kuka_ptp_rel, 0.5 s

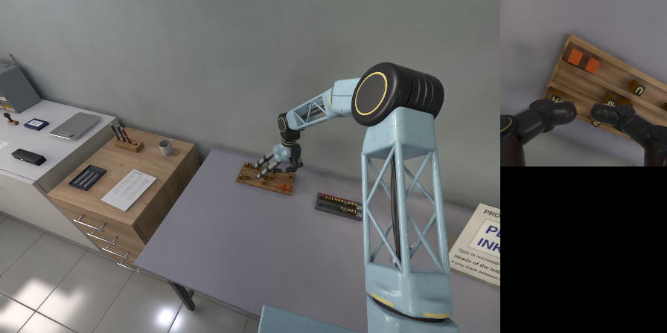R joints -7 53 21 86 -23 45 -74, 777 264 829, 1 1 -100, -34 94 1, 16, tips 0 -20 157, 30 122 159, 0 19 160, -30 125 157. Torso joints 494. Camera 17 224 1646, 67 17 -72, 25 -97 0

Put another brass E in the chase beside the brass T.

PTP_REL {A1 -3.45, A2 8.15, A3 6.89, A4 -14.30, A5 -7.17, A6 9.37, A7 -28.90}
GRIP(15.5)
